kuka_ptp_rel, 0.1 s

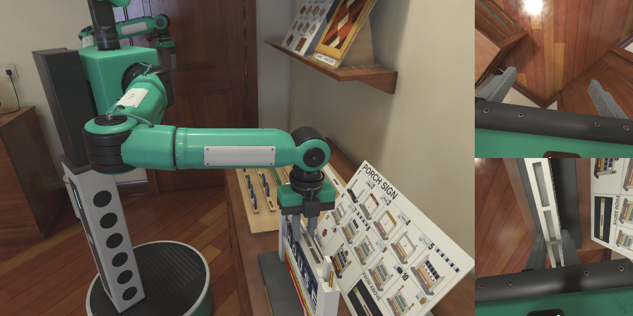R joints 92 133 -96 94 -92 86 -94, 88 -806 240, 0 0 -100, 82 -57 0, 22. L joints 128 69 -110 114 108 -99 44, 477 375 433, 0 0 -100, 0 100 0, 110. Torso joints 667. Base. Camera -369 -1130 705, 58 68 -44, 74 -67 -5

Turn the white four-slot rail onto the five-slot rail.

R: PTP_REL {A1 0.10, A2 -0.10, A3 -1.24, A4 -0.10, A5 -0.14, A6 -1.16, A7 0.09}
R: GRIP(0.0)
L: PTP_REL {A1 0.12, A2 -0.08, A3 0.06, A4 -0.17, A5 0.14, A6 -0.16, A7 -0.06}
SET_torso({t1 -1.8})
